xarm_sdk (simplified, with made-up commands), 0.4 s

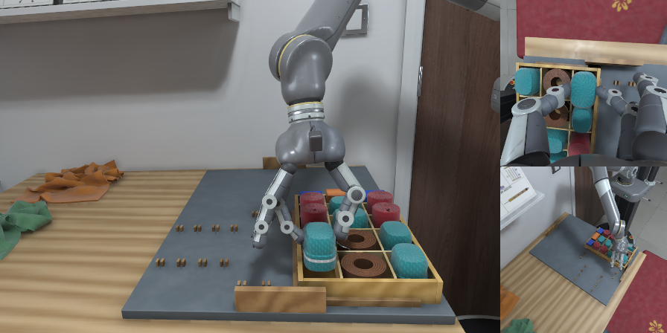R 538 366 124, -12 32 -94, 98 16 -8, 44, tips 0 -35 176, 30 96 176, 0 32 177, -30 103 173. Camera 504 932 423, 23 -92 -31, -97 -22 -6
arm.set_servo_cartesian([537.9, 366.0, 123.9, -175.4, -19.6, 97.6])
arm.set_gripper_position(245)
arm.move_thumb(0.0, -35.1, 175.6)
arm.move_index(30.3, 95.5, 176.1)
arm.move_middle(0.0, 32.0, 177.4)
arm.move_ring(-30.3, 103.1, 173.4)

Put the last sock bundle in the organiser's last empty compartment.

arm.set_servo_cartesian([537.4, 366.3, 85.1, -175.5, -19.6, 97.6])
arm.set_gripper_position(162)
arm.move_thumb(0.0, -22.8, 172.5)
arm.move_index(30.3, 95.3, 176.2)
arm.move_middle(0.0, 14.5, 172.4)
arm.move_ring(-30.3, 107.5, 170.7)
